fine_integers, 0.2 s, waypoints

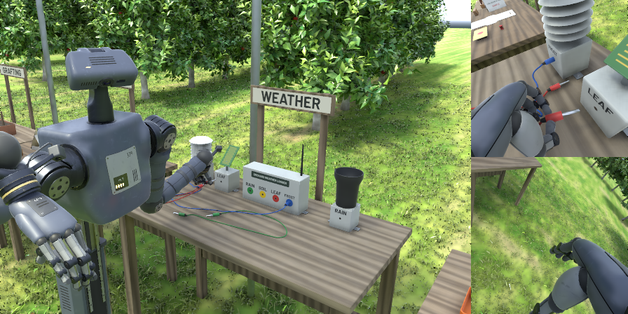R 375 -437 399, 0 0 -100, 100 0 0, 96, tips 15 -12 123, 21 106 124, 4 106 125, -13 107 122, -28 104 102. L -25 700 56, 18 38 -91, 95 -30 7, 2, tips 17 -34 107, 19 -57 108, 7 -45 64, -10 -42 57, -22 -42 51. Base. Camera 914 -845 807, -43 84 -32, 89 46 0
37485,-43652,39929,22209,22217,4,9600,1492,-1206,12305,2112,10566,12424,394,10633,12532,-1255,10669,12162,-2816,10436,10223,-2544,69951,5649,-23201,-17221,-5600,220,1748,-3392,10656,1926,-5723,10826,665,-4501,6351,-1000,-4248,5674,-2195,-4155,5123,0,0,0

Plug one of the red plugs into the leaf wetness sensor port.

37475,-43651,39918,22207,22224,3,9600,1492,-1200,12307,2112,10562,12425,393,10631,12533,-1256,10666,12164,-2816,10434,10224,-1212,69810,4762,-22142,-18530,-5509,0,1842,-4329,10198,2002,-4924,10423,668,-4504,6345,-1004,-4308,5617,-2177,-4151,5079,0,0,-6
